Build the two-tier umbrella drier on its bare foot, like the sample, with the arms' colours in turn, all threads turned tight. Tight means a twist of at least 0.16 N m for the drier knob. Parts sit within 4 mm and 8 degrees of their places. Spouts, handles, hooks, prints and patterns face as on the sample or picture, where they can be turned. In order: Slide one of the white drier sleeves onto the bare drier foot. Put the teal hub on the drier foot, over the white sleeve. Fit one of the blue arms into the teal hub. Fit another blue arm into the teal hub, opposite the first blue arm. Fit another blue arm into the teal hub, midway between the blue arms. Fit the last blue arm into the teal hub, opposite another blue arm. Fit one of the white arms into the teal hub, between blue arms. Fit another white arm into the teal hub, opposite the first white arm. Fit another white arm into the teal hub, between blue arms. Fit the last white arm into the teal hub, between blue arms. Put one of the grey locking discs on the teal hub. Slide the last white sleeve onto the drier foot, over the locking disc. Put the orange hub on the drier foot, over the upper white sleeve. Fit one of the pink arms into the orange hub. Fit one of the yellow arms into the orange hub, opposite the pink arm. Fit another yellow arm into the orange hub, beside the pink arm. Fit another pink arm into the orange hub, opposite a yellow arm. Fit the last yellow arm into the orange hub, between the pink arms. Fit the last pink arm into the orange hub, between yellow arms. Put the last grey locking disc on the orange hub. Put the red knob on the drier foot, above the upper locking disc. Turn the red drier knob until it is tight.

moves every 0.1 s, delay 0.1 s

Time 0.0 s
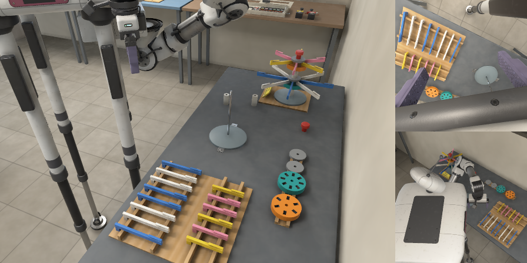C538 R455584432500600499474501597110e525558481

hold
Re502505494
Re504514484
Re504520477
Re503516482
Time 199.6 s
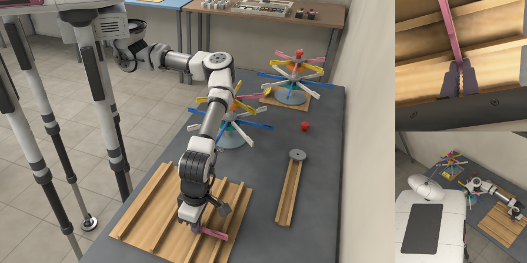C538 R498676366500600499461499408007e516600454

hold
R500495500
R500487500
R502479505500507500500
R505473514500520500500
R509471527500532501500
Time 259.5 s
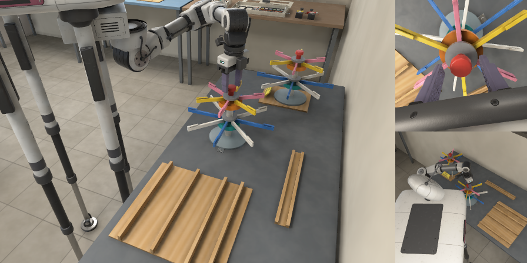C538 R529627475501600499572500569056e505588561

R484462504e489477502
R478468507
R479477507
R485486504
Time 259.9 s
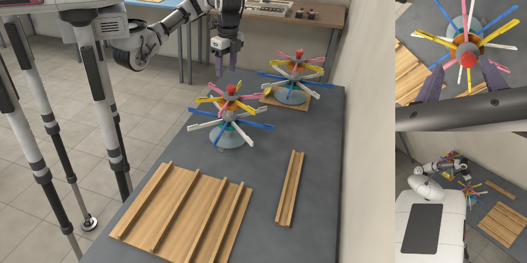C538 R522613477501600499572500569056e500578562

R492494502
hold
hold
hold
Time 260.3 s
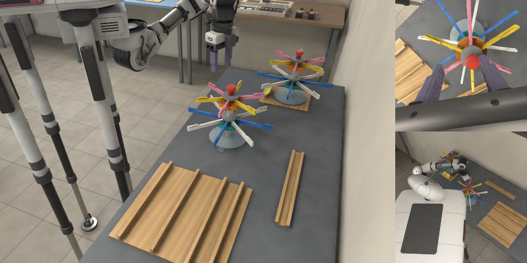C538 R519610478501600499572500569056e498577563

hold
hold
hold
hold
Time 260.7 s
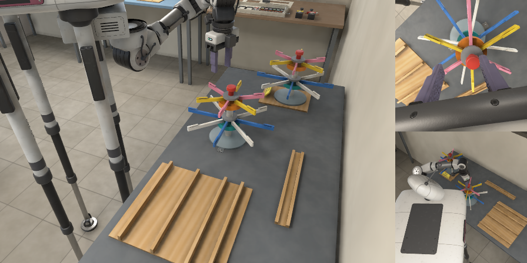C538 R519611478501600499572500569056e499577563

hold
hold
hold
hold
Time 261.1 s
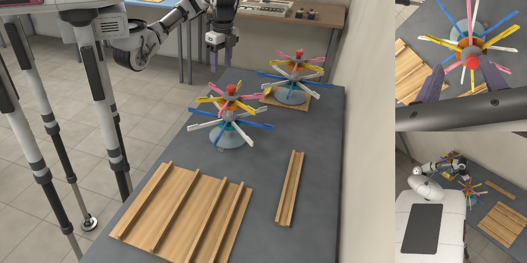C538 R519611478501600499572500569056e499577563

done
